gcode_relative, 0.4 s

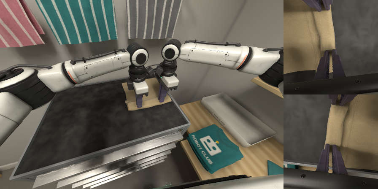R 482 -165 988, 0 0 -100, 99 15 0, 9. L 463 -41 988, 1 0 -100, -99 -15 -1, 9. Base. Head -8 45. Camera 150 -11 1374, 70 -10 -71, -14 -99 0

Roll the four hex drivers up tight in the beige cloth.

T1 G91 G1 X12.9 Y1.2 Z0.5 A0.0 B-0.2 C0.0 S8.9
T2 G91 G1 X12.7 Y2.4 Z1.0 A-0.1 B-0.1 C0.0 S8.8
